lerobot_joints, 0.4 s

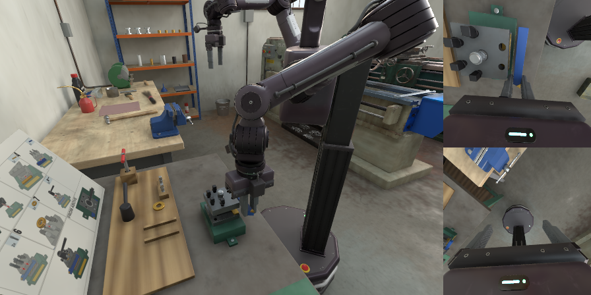R joints 156 3 -125 83 -77 68 157, 444 -19 358, 0 0 -100, 0 -100 0, 110. L joints 48 140 -75 125 -60 17 -144, 149 544 70, 0 0 -100, -73 -68 0, 16. Torso joints 692. Base. Camera 60 961 481, 31 -83 -47, -94 -34 -3
{"right_j1.pos": 155.6, "right_j2.pos": 2.7, "right_j3.pos": -124.7, "right_j4.pos": 82.9, "right_j5.pos": -76.7, "right_j6.pos": 68.1, "right_j7.pos": 156.7, "right_grip.pos": 100, "left_j1.pos": 48.0, "left_j2.pos": 140.3, "left_j3.pos": -75.1, "left_j4.pos": 125.1, "left_j5.pos": -60.0, "left_j6.pos": 17.0, "left_j7.pos": -143.5, "left_grip.pos": 14, "t1.pos": 691.9, "forward.pos": 0.0, "left.pos": 0.0, "turn_left.pos": 0.0}

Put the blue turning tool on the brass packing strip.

{"right_j1.pos": 155.6, "right_j2.pos": 2.6, "right_j3.pos": -124.7, "right_j4.pos": 82.9, "right_j5.pos": -76.7, "right_j6.pos": 68.0, "right_j7.pos": 156.7, "right_grip.pos": 100, "left_j1.pos": 47.7, "left_j2.pos": 139.5, "left_j3.pos": -74.6, "left_j4.pos": 124.2, "left_j5.pos": -60.2, "left_j6.pos": 17.3, "left_j7.pos": -143.5, "left_grip.pos": 0, "t1.pos": 692.0, "forward.pos": 0.0, "left.pos": 0.0, "turn_left.pos": 0.0}
